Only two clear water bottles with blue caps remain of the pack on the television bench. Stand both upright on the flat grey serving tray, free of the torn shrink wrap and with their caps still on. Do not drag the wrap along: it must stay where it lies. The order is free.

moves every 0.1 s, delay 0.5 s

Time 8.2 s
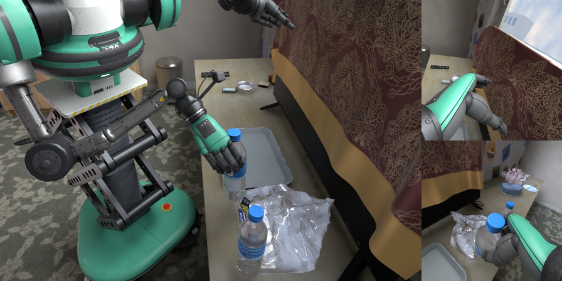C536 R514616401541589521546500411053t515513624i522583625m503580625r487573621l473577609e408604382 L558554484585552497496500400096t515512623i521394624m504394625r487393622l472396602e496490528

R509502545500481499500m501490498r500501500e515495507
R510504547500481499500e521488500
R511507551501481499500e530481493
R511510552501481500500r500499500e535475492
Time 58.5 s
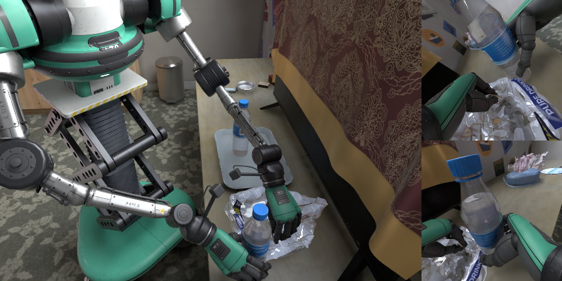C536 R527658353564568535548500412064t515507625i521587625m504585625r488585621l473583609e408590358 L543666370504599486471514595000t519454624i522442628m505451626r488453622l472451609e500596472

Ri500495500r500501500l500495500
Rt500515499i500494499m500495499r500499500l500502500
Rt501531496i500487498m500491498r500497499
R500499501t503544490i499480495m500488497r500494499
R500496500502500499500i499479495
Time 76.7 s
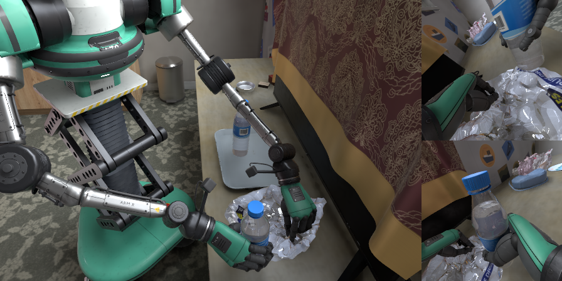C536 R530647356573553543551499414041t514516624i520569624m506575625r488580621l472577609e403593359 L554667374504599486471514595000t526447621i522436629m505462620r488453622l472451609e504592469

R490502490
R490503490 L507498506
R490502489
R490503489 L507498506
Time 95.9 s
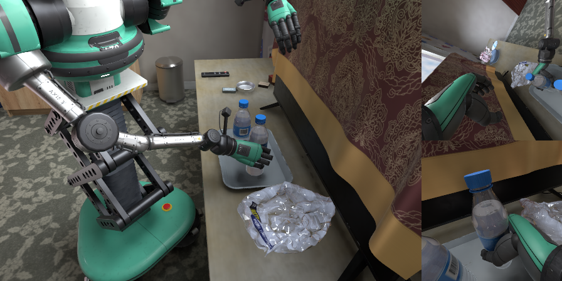C536 R542653447543565563586492449042t518516624i521570624m505576626r487579621l472574609e429596393 L555570470536592482512514598056t515488624i521418625m504417625r487418622l473415610e480514554

Rt501535491i500486497m500492499
R500503500t500517497i500493499m500496499r500498500l500499500
Rt499500500i499500500m500500499r500501500l500501500
Rt500499500i500501500m500501500
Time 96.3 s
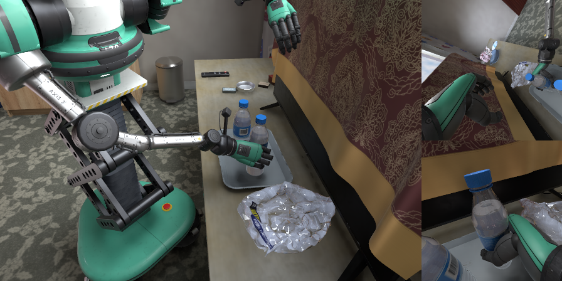C536 R542653447543565563586492449042t519516624i521570624m505576626r487579621l472574609e430596394 L555570469536592482512514598056t515488624i521418625m504417625r487418622l473415610e480514554

Rt500499500i500502500m500502500r500502500l500502500
Rt500499500i500502500m500502500r500502500l500503500
Rt499498500i500503500m500504500r500504500l500504500
R499500501t497493500i500512501m500508500r500509500l501513500
Rt496486500i500521501m500513500r500513500l501515499
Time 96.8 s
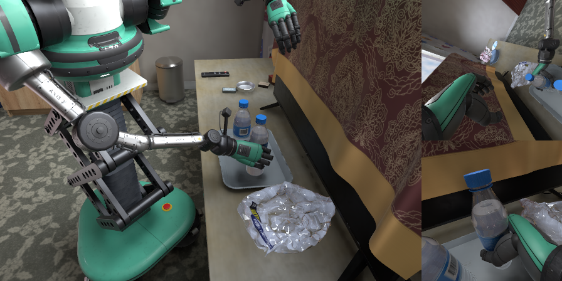C536 R542653447543565563586492449046t519514624i520572624m505577625r487580621l471574609e430596394 L554570470536592482512514598056t515488624i521418625m504417625r487418622l473415610e480514554

Rt497486500i500520500m499514499r500514500l501515497
R500500500t498492501i500511500m499509500r501508500l500509497
Rt499497500r501502500l500505498
Rt499501500i500499500r500498500l500501499
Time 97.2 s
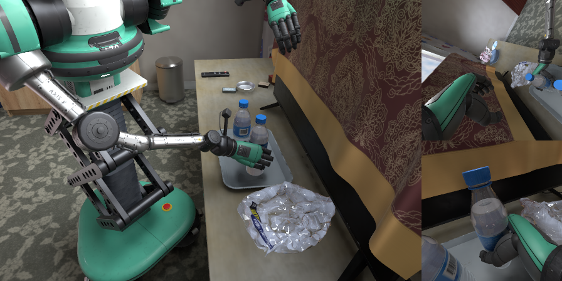C536 R542654447543565563586492449053t519511624i521577625m505582626r487584621l471581610e430596394 L555570470536592482512514598056t515488624i521418625m504417625r487418622l473415610e480514554

R499498499t500496500i500504500m500505500r500504500l500504498
R498496497t500495500i500505500
R496492492e498498483
R493487488e496497474
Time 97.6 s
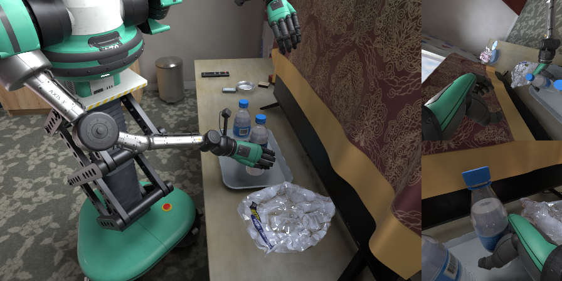C536 R542654447543565563586492449083t515498624i521596625m504595626r488597622l472596607e430596394 L555570470536592482512514598056t515488624i521418625m504417625r487418622l473415610e480514554

R489482482e492496467
R485478478e489494462
R483474473e486491458
R481471469e484488456
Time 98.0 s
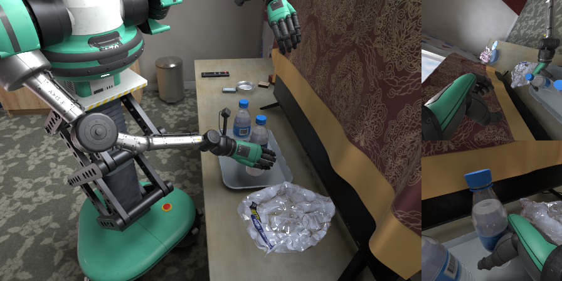C536 R541652446543565563586492449091t515493624i521600625m504599626r488600622l472600605e429596391 L555570470536592482512515598056t515488624i521418625m504417625r487418622l473415610e480514554

R481472468e483486458
R482476469e483485463
R485481472e485486470
R488485477e487487476
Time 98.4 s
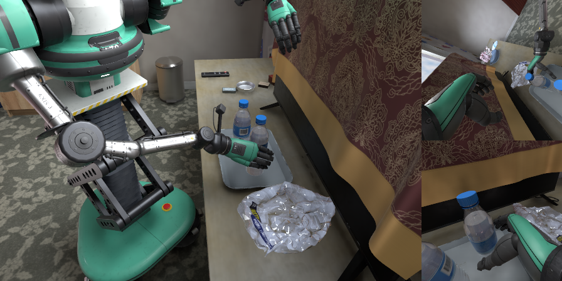C536 R535643437543565562585492449092t515493624i521600625m504600626r488601622l472600605e424593376 L555570470536592482512515598056t515488624i521418625m504417625r487418622l473415610e480514554

R492489483e491490483
R495493489e494493490
R497496495e497497495
R499498498e499499498
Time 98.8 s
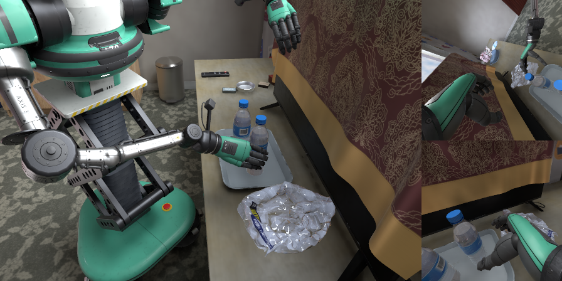C536 R528633425543565562586492449092t515493624i521600625m504600626r488601622l472600605e417588360 L555570469536592482512515598056t515488624i521418625m504417625r487418622l473415610e480514554

Re500500499
hold
hold
hold
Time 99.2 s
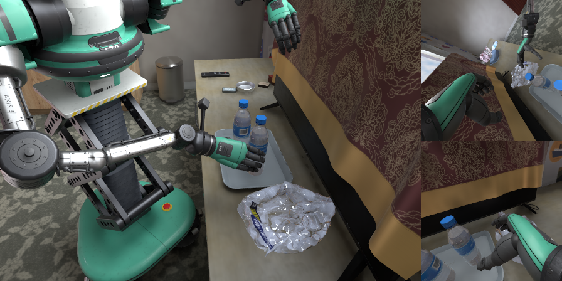C536 R525630420543565562586492449092t515493624i521600625m504600626r488601622l472600605e414585355 L555570470536592482512515598056t515488624i521418625m504417625r487418622l473415610e480514554

hold
hold
hold
hold
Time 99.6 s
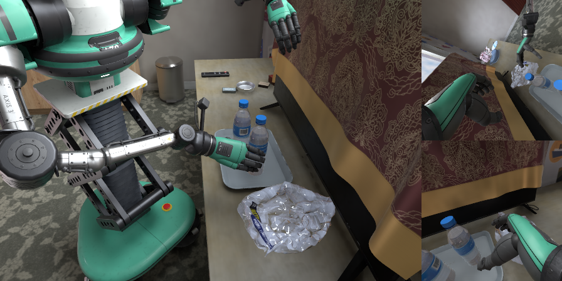C536 R525630419543565563586492449092t515493624i521600625m504600626r488601622l472600605e414585355 L555570470536592482512514598056t515488624i521418625m504417625r487418622l473415610e480514554

hold
hold
hold
hold
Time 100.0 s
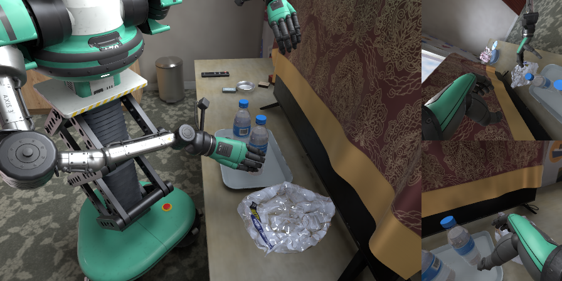C536 R525630419543565563586492449092t515493624i521600625m504600626r488601622l472600605e414585355 L555570470536592482512514598056t515488624i521418625m504417625r487418622l473415610e480514554

hold
hold
hold
hold
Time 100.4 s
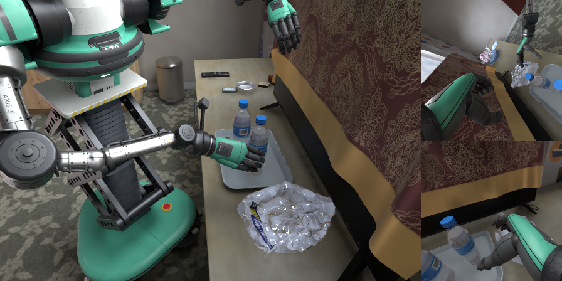C536 R525630419543565563586492449092t515493624i521600625m504600626r488601622l472600605e414585355 L555570470536592482512514598056t515488624i521418625m504417625r487418622l473415610e480514554

done
